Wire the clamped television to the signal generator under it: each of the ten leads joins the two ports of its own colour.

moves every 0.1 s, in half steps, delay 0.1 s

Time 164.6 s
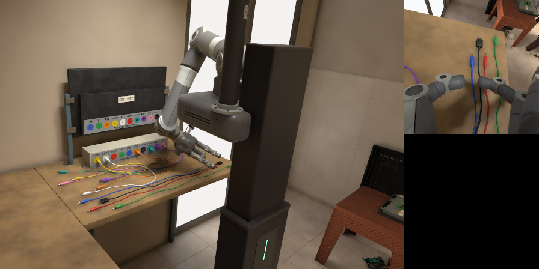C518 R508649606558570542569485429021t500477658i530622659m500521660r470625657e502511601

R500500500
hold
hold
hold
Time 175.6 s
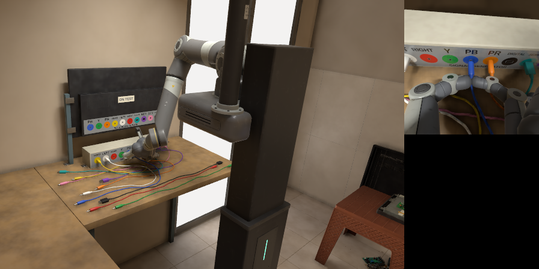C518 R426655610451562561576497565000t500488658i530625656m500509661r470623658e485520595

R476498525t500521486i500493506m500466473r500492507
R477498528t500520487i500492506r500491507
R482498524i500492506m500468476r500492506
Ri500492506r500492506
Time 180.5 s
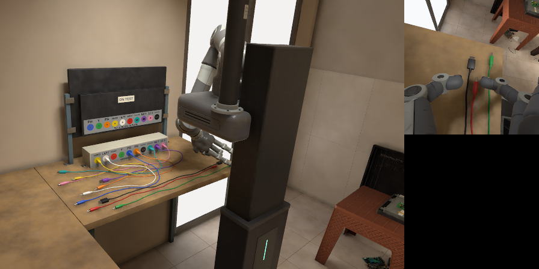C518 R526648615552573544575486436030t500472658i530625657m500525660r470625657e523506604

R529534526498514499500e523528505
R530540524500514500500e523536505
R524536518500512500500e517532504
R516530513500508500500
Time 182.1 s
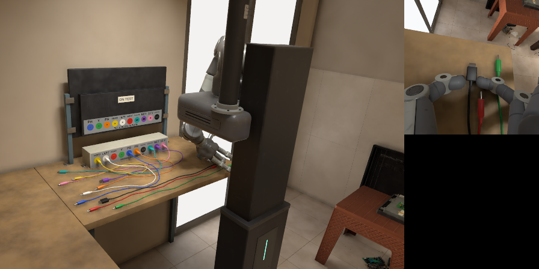C518 R533661622554574540570486430017t500477657i530625657m500518660r470625657e528517605

Rt500503500m500495500
Rt500499500m500499499
Rt500502499i500498502m500495497r500497503
Rt500503499i500496504m500494497r500495504
R502498497i500495504r500495504
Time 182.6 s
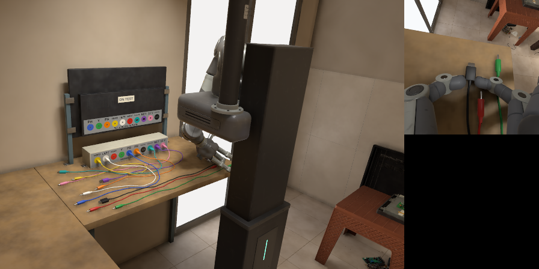C518 R533661622554574540570487430014t500478657i530624658m500515660r470624658e528517605

R502492497i500497503m500495498
R501484498r500498502
R500480500t500504499i500497502m500494498r500497503
R500486500t500505498i500497502m500494497r500494504
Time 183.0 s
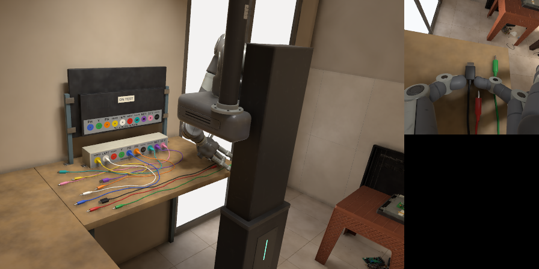C518 R534658621555574539570486430013t500478658i530621661m500514660r470620661e528515605

Ri500497503m500493497r500496503
Rt500506497i500494504m500491496r500497502
Rt500507497i500493505r500495504
R499496502m500490495r500494504
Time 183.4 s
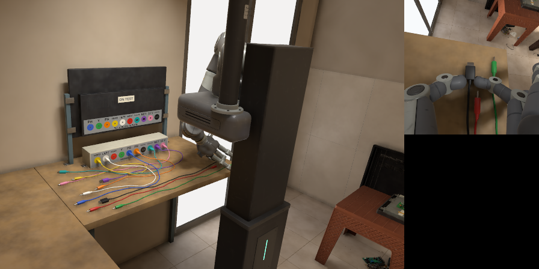C518 R534657621555574539570486430012t500479658i530615665m500514660r470615665e528513605

R493484500500496500500t500508496i500494504m500489494e506488499
R487472498500492500500t500508496i500494504m500488494r500497502
R479472499502482501500t500509495m500487493r500496502
R471478498502472501500i500495503m500486493r500495503
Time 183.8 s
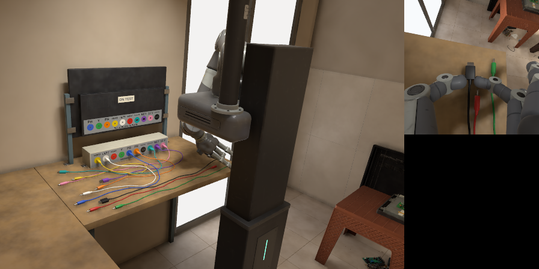C518 R532653621552574542573486433012t500479658i530608670m500514661r470609669e529510604

R463482498502468501500
R456484498503466502500t500510495i500496502m500485492r500495503e496488499
R451484499503466502500t500511494i500496502m500484491r500495502
R446486498501468503500m500483490r500497502
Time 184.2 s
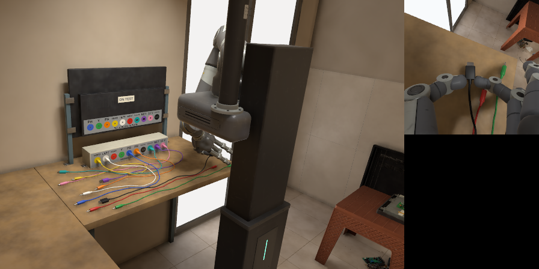C518 R522649621539574555588488454012t500479658i530603672m500514661r470603672e527507604

R439488498501466503500i500499500r500499500
R435488498501466503500t500512493i500502499m500482489r500502499
R433490497501466503500i500503498m500481489r500503498
R428490496502466504500t500513492i500504498m500481488r500504498e487500498
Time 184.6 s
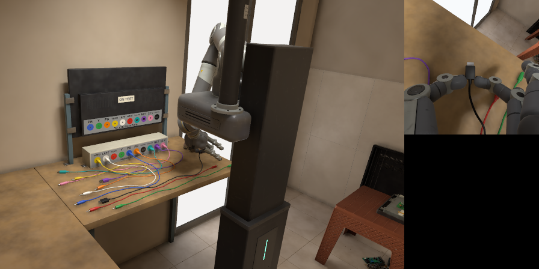C518 R508646621522574563597490478012t500479658i530602673m500514661r470602673e522504603

R424492496502468504500i500503498m500480487r500504498
R422494495499468504500t500514492m500479487
R421494496499466504500
R421494496501466503500t500515491m500478486
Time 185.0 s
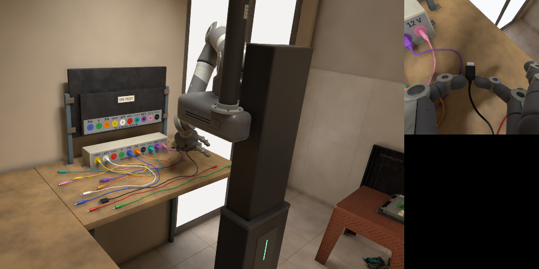C518 R490645620504574567600492503012t500479658i530605671m500514661r470606671e518504603

R420498495501466503500
R420500495498466503500t500516491m500477485r500499500
R420502495498466503500t500516490i500499501m500476484
R424506496499466504500
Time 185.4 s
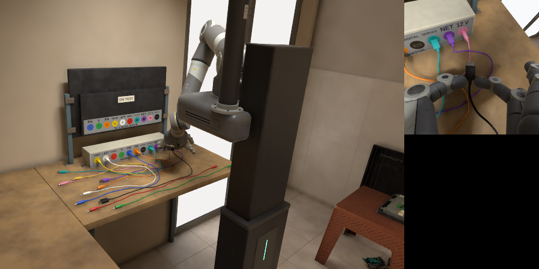C518 R472644619485574565596494529012t500479659i530605671m500514661r470605671e512503602

R426510497499466504500t500517489i500498501m500475483r500499501
R431514500498466503500
R436520503498466503500t500518489i500498501m500473482r500498501
R442524508498468503500
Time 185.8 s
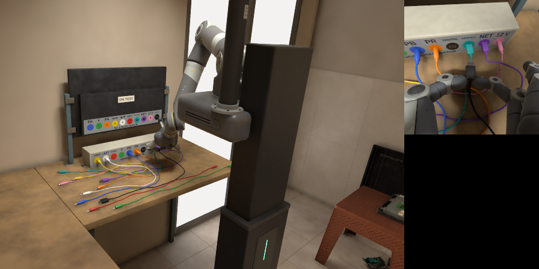C518 R455647618467574559585496553012t500479659i530603672m500514661r470604672e507504601

R454526513498476503500t500519488i500498501m500472481r500498501
R466524516496486502500
R481514511t500520488i500498501m500470479r500498501
R495504504500498500500
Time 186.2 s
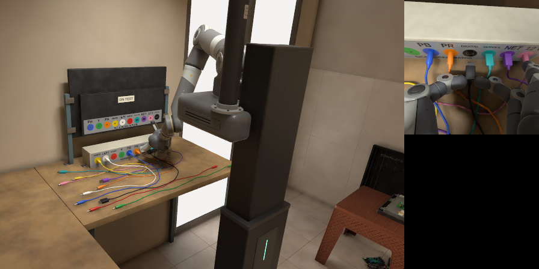C518 R445652621457574551576499565012t500479659i530602673m500514661r470602672e505508601

R500500500t500521487i500497502m500469478r500496502
Rt500519489i500493503m500472482r500493503
Rt500517489i500509495m500475484r500508495
Ri500520487r500519488
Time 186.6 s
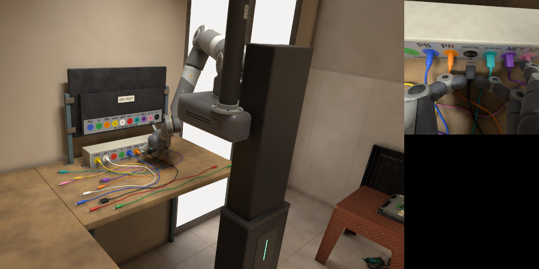C518 R445653621457574551575498566011t500479660i530597675m500514661r470599674e504508601

Rr500520487
Ri500517487r500516489
Ri500511491r500511492
Rr500508494
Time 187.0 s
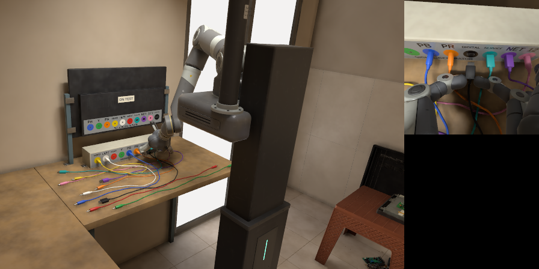C518 R445653621457574551575498566011t500479660i530620660m500514661r470620660e505508601

Ri500504497
hold
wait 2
R496498507
R488498514500498500500
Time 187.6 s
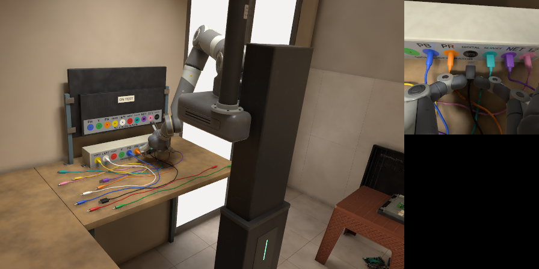C518 R445653621457574551575498566011t500479660i530626656m500514661r470625656e505508601

R486498515
R490500512
R492500509
R494500506
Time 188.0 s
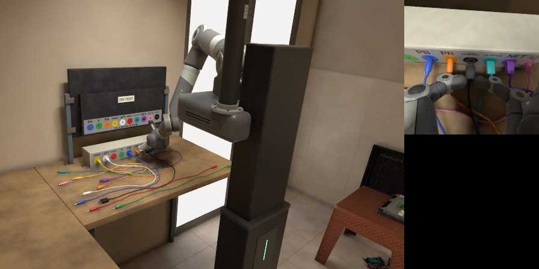C518 R442652624456574551575498566011t500479660i530626656m500514661r470625656e504508601

R494500506
R493498507500498500500
R492498509
hold
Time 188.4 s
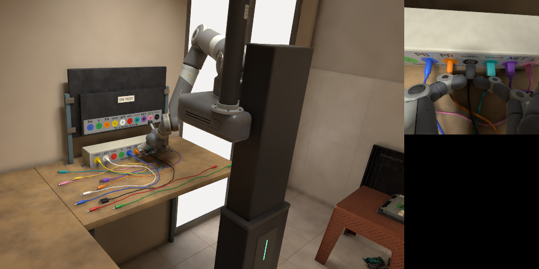C518 R442652625457575550575499566011t500479660i530626656m500514661r470626656e503508600

hold
R493500510
R492500512
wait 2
R496500507
R502500501
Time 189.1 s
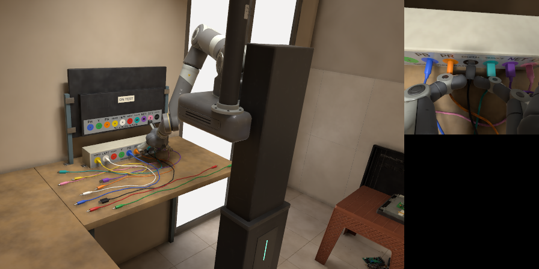C518 R442652625456575550575499567011t500479660i530626656m500514661r470626656e503508600

R505500496
R507500493
R508500491
R508500491
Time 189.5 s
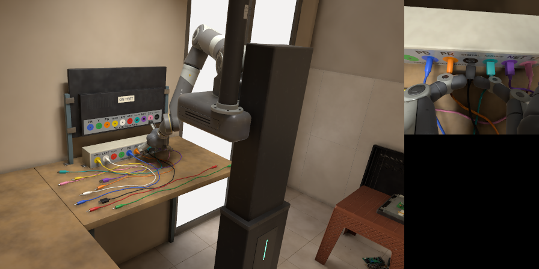C518 R443652624456574551574498567011t500479660i530626656m500514661r470626656e504508601

hold
hold
hold
R496502502500498500500
R491504506499496502500
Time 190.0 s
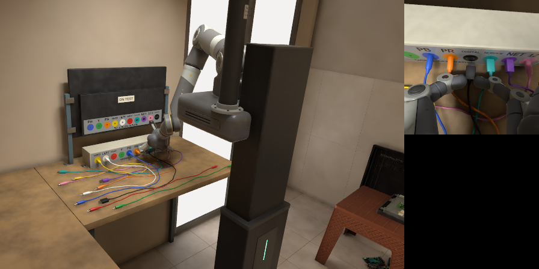C518 R443652623456574551574499567011t500479660i530626656m500514661r470625656e504508601

R490504508
R492500509
R493498507
R493500507
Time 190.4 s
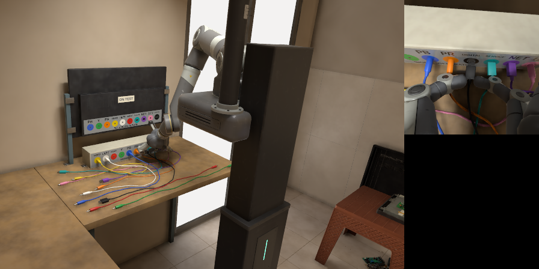C518 R442653624455574549573499568011t500479660i530626656m500514661r470626656e504509601

R493500507
hold
hold
R495500504
R500500500
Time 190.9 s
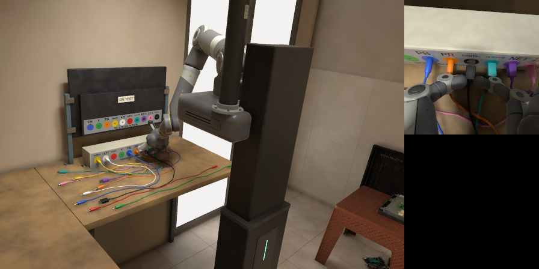C518 R442653624455575549573499568011t500479660i530626656m500514661r470626656e504508601

R502500497
R507500493
R509500489
R508500491
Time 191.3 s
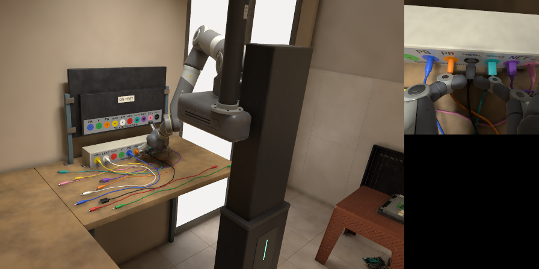C518 R442653624455574549573499568011t500479660i530626656m500514661r470626656e505509601

hold
hold
hold
R497494505501498498500
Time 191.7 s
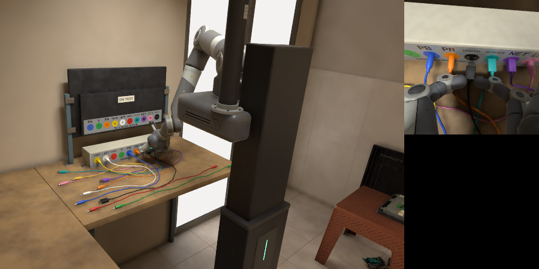C518 R443653622455574549573499568011t500479660i530626656m500514661r470625656e506509601

R493488510
R492492509
R493498507500498500500
R492500509
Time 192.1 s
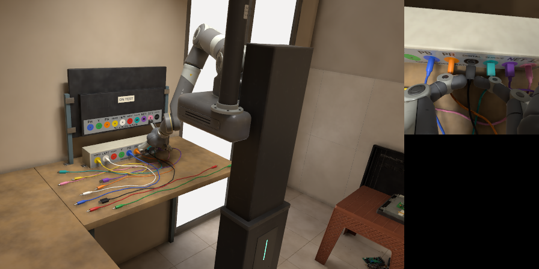C518 R442652624455574549572498569011t500479660i530626656m500514661r470625656e505507601

R495498508
R494498506
hold
hold
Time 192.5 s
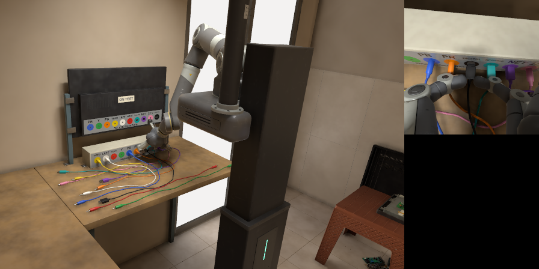C518 R441652625455575549572499569011t500479660i530626656m500514661r470625656e504507601

hold
R493500510504500498500
R490500512505500496500
R487500516499500502500
R486500517495500508500
